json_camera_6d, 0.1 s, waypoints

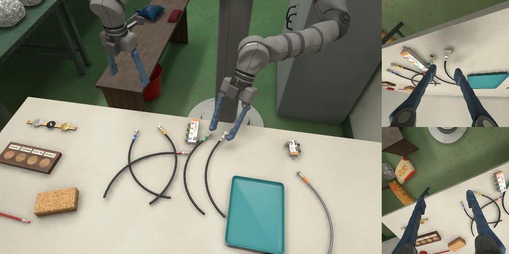R -204 -168 917, 4 62 78, 89 33 -31, 112. L 99 12 875, -31 87 37, 78 46 -43, 50. Camera 753, -4 -62 -78
{"right": {"position": [-0.204, -0.168, 0.917], "rotation": [0.450, -0.711, 0.541, 0.892, 0.333, -0.305], "gripper": 0.112}, "left": {"position": [0.099, 0.012, 0.875], "rotation": [0.542, -0.161, 0.825, 0.781, 0.457, -0.425], "gripper": 0.050}}

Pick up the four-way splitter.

{"right": {"position": [-0.155, -0.139, 0.902], "rotation": [0.698, -0.578, 0.424, 0.715, 0.531, -0.454], "gripper": 0.112}, "left": {"position": [0.105, -0.021, 0.832], "rotation": [0.636, 0.085, 0.767, 0.664, 0.446, -0.600], "gripper": 0.050}}
